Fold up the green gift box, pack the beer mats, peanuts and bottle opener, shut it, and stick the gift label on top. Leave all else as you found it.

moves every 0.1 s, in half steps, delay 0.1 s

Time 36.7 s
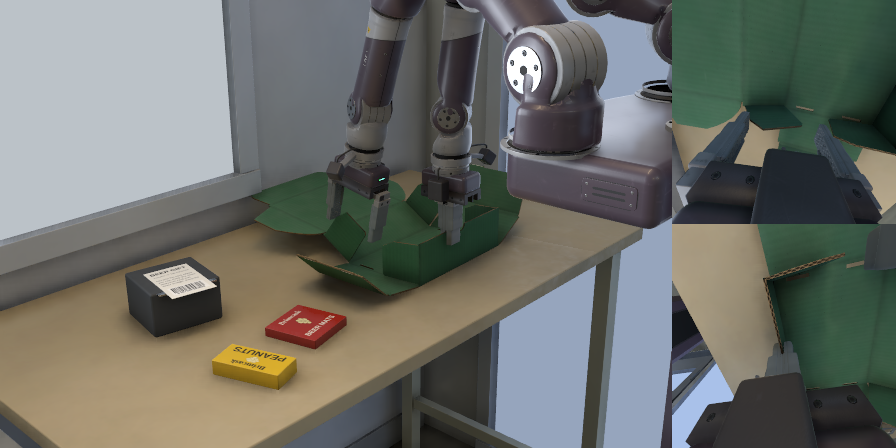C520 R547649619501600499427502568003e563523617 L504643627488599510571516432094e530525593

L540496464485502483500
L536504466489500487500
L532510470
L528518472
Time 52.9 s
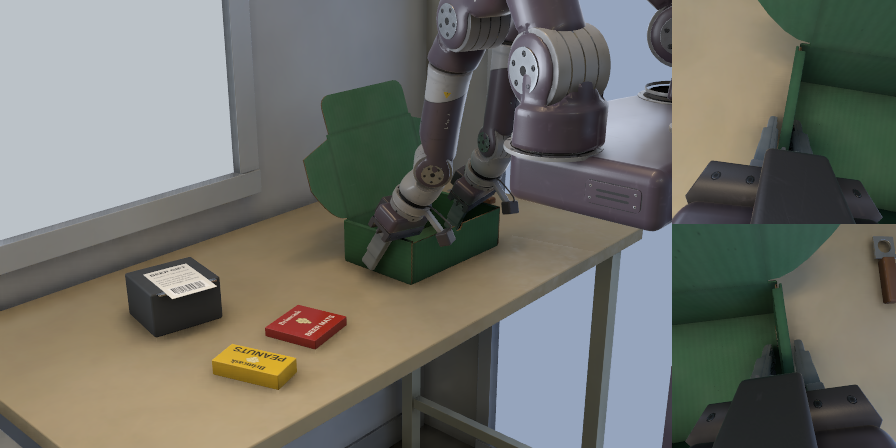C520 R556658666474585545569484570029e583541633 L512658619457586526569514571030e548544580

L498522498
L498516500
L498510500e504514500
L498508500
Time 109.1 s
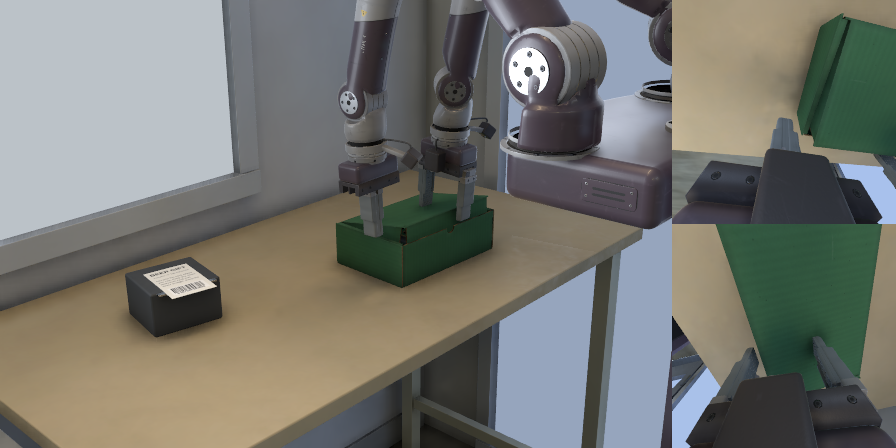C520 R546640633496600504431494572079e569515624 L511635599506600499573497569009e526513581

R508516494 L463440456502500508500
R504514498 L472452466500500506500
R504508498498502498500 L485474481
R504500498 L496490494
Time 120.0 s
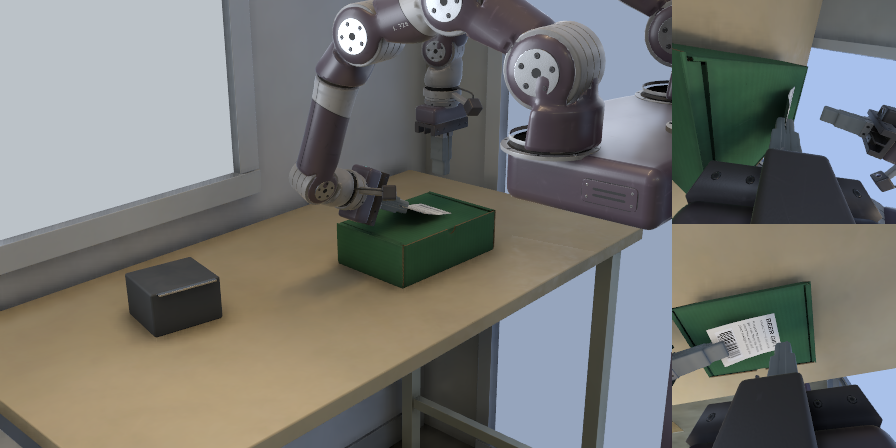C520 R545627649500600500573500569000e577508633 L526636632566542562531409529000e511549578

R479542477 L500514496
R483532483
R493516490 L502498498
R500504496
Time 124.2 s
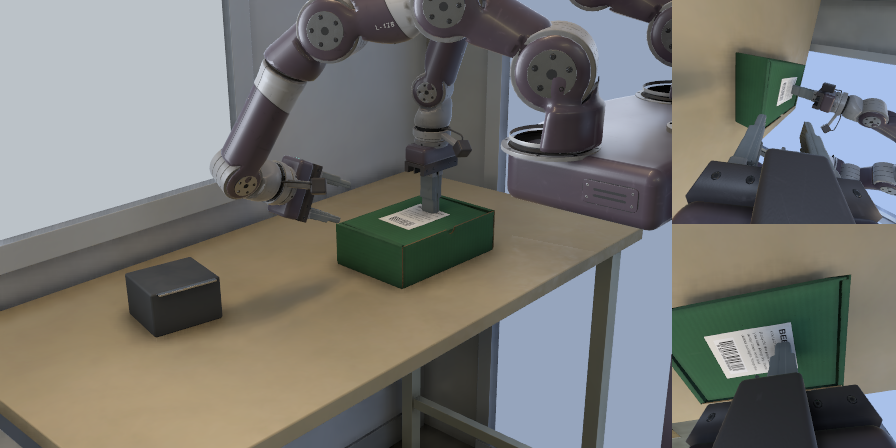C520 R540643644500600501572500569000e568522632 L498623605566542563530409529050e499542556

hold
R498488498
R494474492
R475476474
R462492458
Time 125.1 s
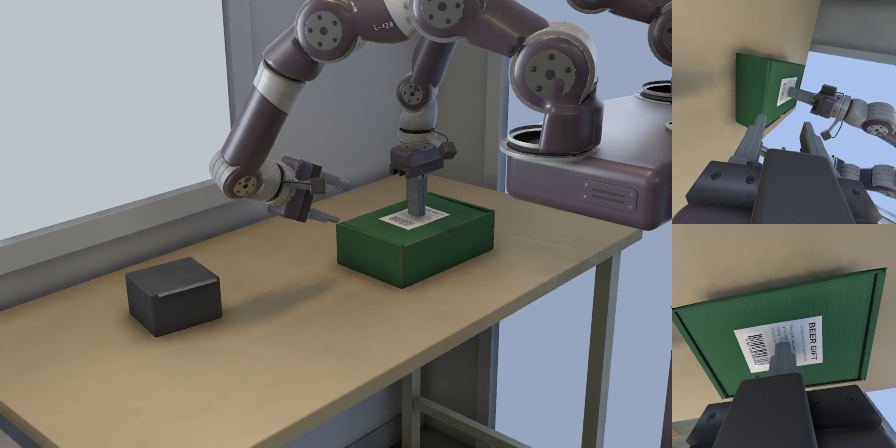C520 R533642638500600500572500569000e566523627 L498623605566542563530409529050e499542556

R504504500
R504502500
R502488498
R496474494
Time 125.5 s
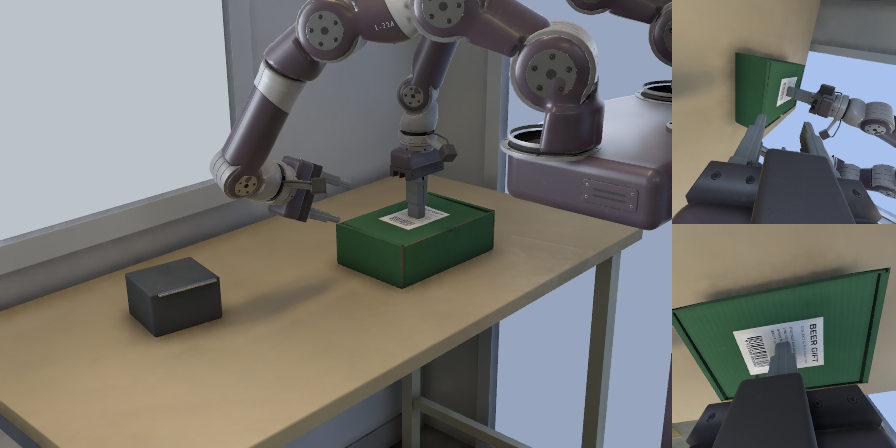C520 R533643638500600500572500569000e565523627 L498623605566542563530409529050e499542557

R477476475
R462492460
R472510468
R489522487
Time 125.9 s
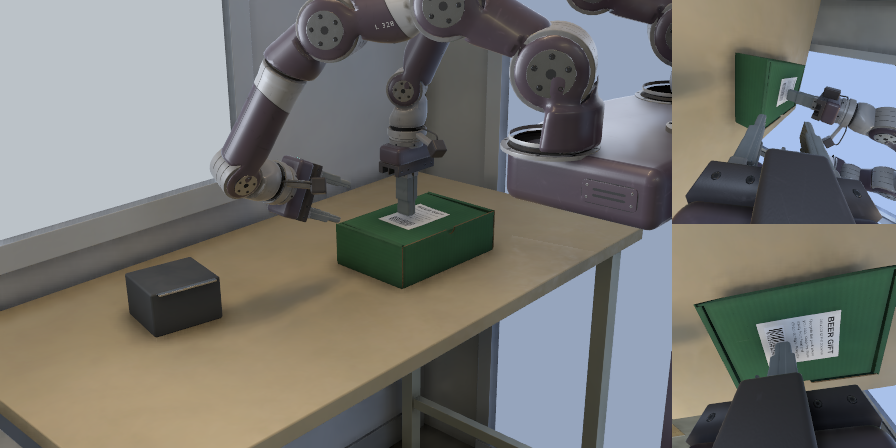C520 R527640632500600500572500569000e564522623 L498623605566542563531409529050e499542556

R498518498
R502510500
R502504500
R504500500
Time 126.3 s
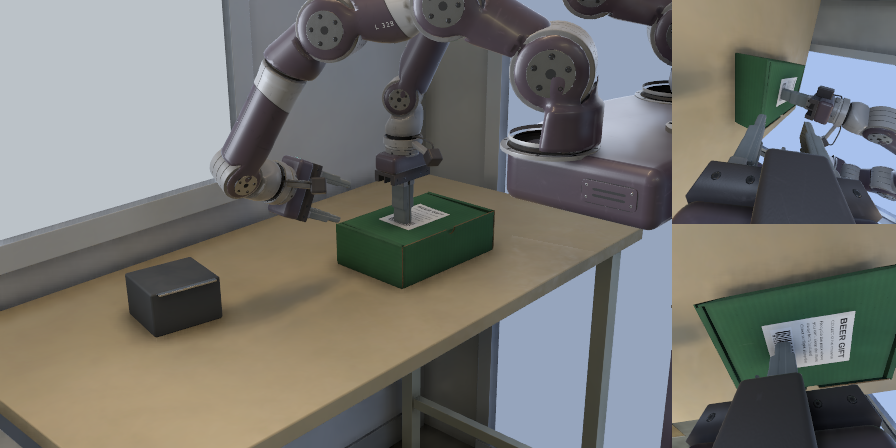C520 R526643631500600500572500569000e563526622 L498623605566542563531409529050e499542557

R506478502
R514452507500500500540
R539434514500500500540
R569430522500500500540
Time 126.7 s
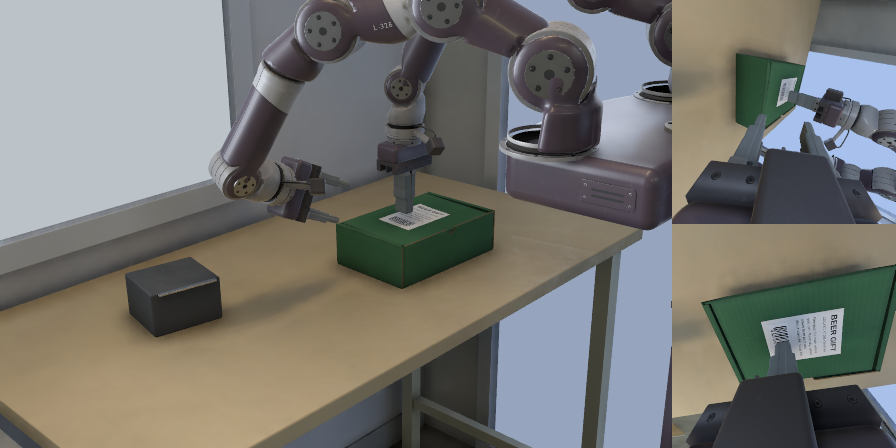C520 R528636632500600500572500569000e565521622 L498623605566542563530409529050e499542557

R594438530500500500540
R612450537500500498540
R618458539500500498540
R620460537500500498540
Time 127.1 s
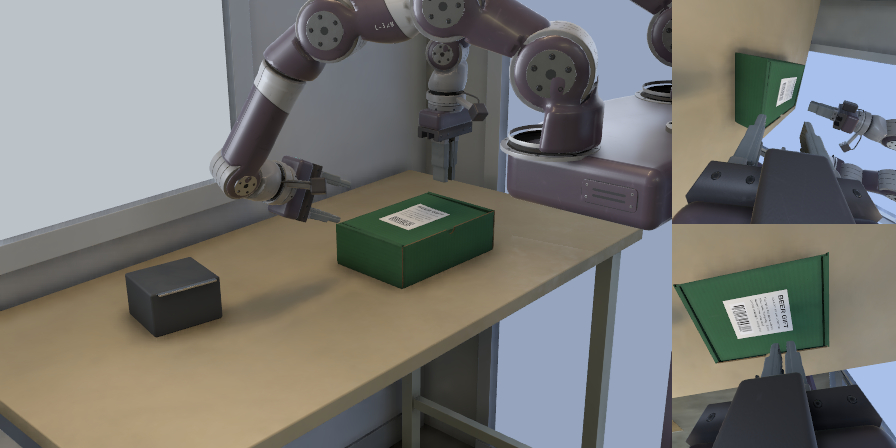C520 R549624639499600500572500569024e576505626 L498623605566542563530409529050e499542557

R622460537500500498540
R620460535500500498540
R602464530500500498516
R579474523
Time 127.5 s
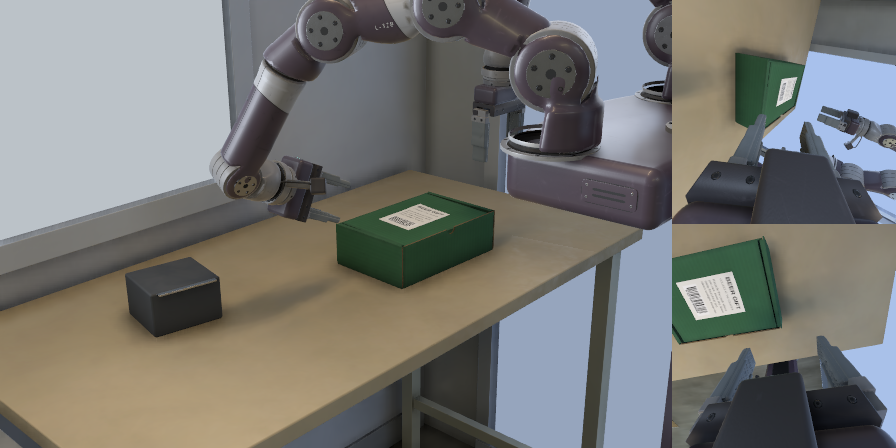C520 R573615646499600500572501569094e593493631 L498623605566542563530409529050e499542556

R545486513
hold
R504498500
hold
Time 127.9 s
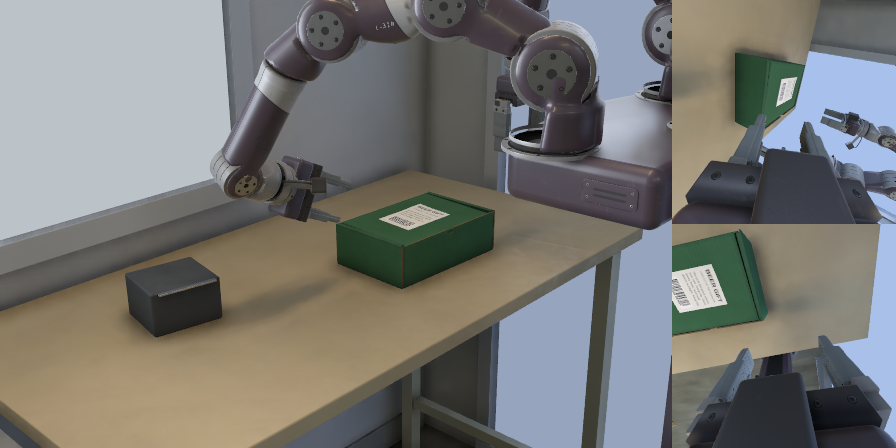C520 R581613649499600500572500569094e600489633 L498623605566542563530409529050e499542557

hold
hold
R504500502
hold
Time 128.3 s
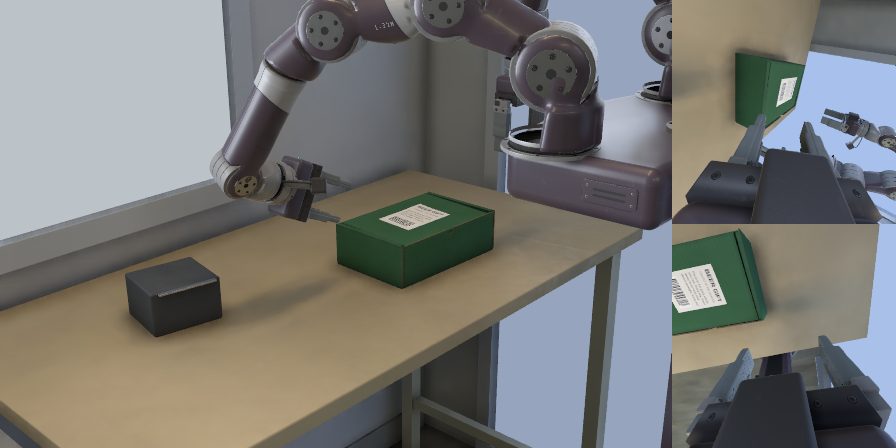C520 R581613649500600500572500569094e600489633 L498623605566542563531409529050e499542557

hold
hold
hold
hold
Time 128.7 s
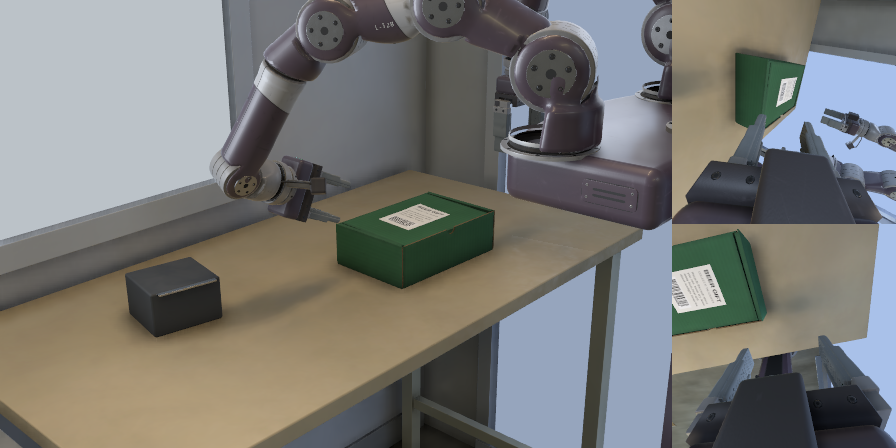C520 R581613649500600500572500569094e600489633 L498623605566542563530409529050e499542557

hold
hold
hold
hold
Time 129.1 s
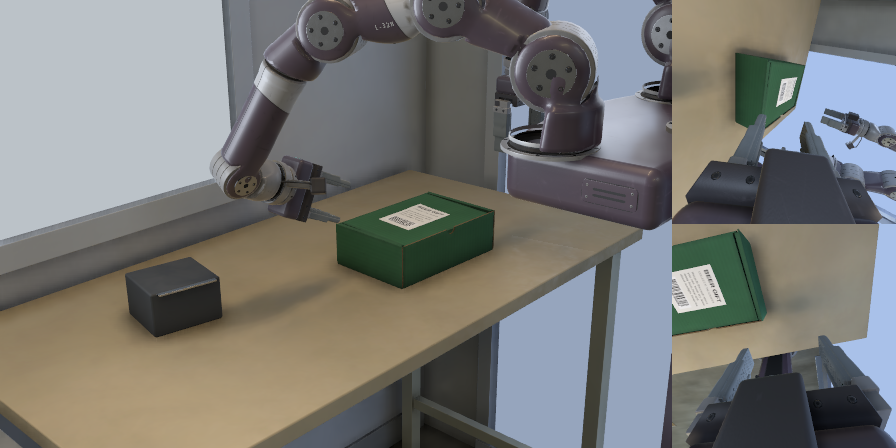C520 R581613649500600500572500569094e600489633 L498623605566542563530409529050e499542557

done
